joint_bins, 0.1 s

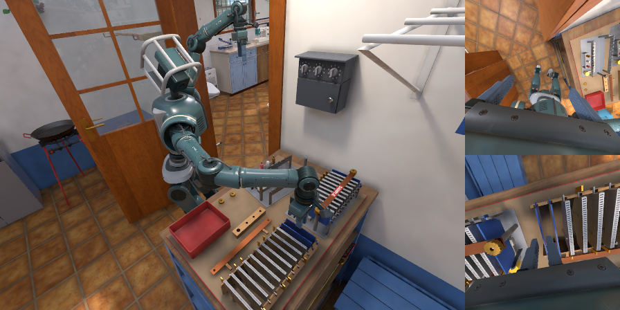R joints 92 72 -92 57 -88 89 -140, 449 -612 1019, 0 1 -100, -82 -57 -1, 17. L joints 160 9 -135 55 -23 115 -148, 396 131 1448, 0 0 -100, 0 -100 0, 110. Torso joints 452. Base. Camera 193 -1086 1683, 7 82 -57, 99 -14 -9

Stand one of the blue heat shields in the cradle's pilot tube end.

124 127 127 128 128 124 129 39 128 128 128 128 128 128 128 255 128 128 128 128
